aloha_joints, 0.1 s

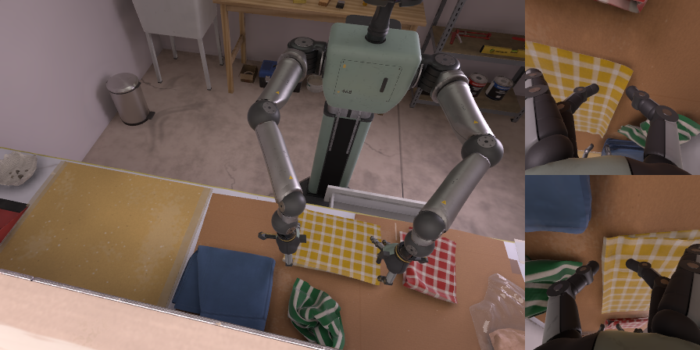R joints 92 16 -114 54 -69 23 -56, 659 -154 919, -6 14 -99, -99 -12 4, 40, tips 0 -30 145, 23 101 131, 0 28 146, -23 102 130. L joints 90 20 -105 58 -72 16 -44, 654 148 922, -4 -17 -99, 99 11 -5, 40, tips 0 29 145, 23 -97 134, 0 -28 147, -23 -102 130. Torso joints 785. Base. Camera 1144 -155 1979, -60 -12 -79, -21 98 1
[1.565, 0.342, -1.833, 1.005, -1.260, 0.286, -0.760, 0.31, 0.000, 0.029, 0.145, 0.023, -0.097, 0.134, 0.000, -0.028, 0.147, -0.023, -0.102, 0.130, 1.612, 0.282, -1.982, 0.942, -1.212, 0.407, -0.977, 0.31, 0.000, -0.030, 0.145, 0.023, 0.101, 0.131, 0.000, 0.028, 0.146, -0.023, 0.102, 0.130, 0.785, 0.000, 0.000, 0.000]

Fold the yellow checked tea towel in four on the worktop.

[1.562, 0.421, -1.768, 1.180, -1.258, 0.177, -0.573, 0.32, 0.000, 0.030, 0.145, 0.023, -0.101, 0.130, 0.000, -0.028, 0.147, -0.023, -0.103, 0.129, 1.637, 0.294, -1.991, 1.012, -1.197, 0.378, -1.037, 0.32, 0.000, -0.030, 0.145, 0.023, 0.103, 0.128, 0.000, 0.028, 0.146, -0.023, 0.103, 0.129, 0.785, 0.000, 0.000, 0.000]
